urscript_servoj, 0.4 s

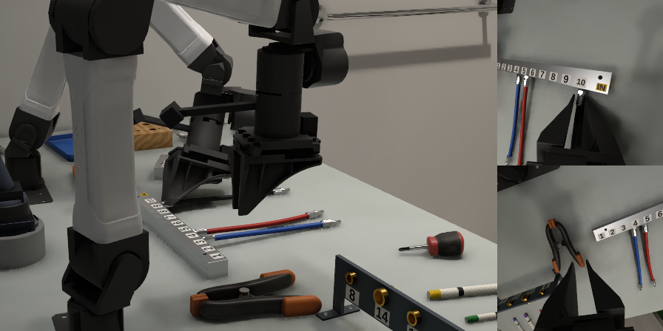R joints 19 -1 106 76 90 23, 266 -210 920, -2 0 -100, 8 100 0, 21. L joints 23 22 113 53 56 21, 261 97 821, -33 -47 -82, -9 88 -47, 19. Camera -97 -1124 1278, 36 88 -30, 93 -37 2
servoj([0.3300, -0.0109, 1.8454, 1.3247, 1.5638, 0.4058]) # right
rq_move(184) # right
servoj([0.4021, 0.3825, 1.9720, 0.9293, 0.9761, 0.3681]) # left
rq_move(190) # left

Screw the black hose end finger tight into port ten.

servoj([0.6225, 0.6011, 1.5775, 1.3415, 1.4423, 0.7364]) # left
rq_move(198) # left
